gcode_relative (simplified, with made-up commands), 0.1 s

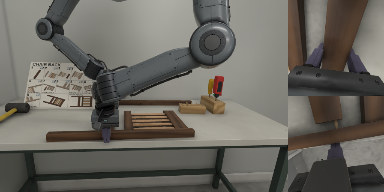R -59 13 18, 17 20 -97, 76 -65 0, 0. L 65 166 14, 1 0 -100, -76 65 0, 60. Base. Camera -413 -492 349, 72 65 -25, 67 -74 4

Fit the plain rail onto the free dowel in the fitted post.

T1 G91 G1 X0.0 Y0.0 Z0.0 A0.0 B0.0 C0.0 S5.0
T2 G91 G1 X-0.3 Y-1.0 Z0.2 A0.0 B0.0 C0.0 S49.7
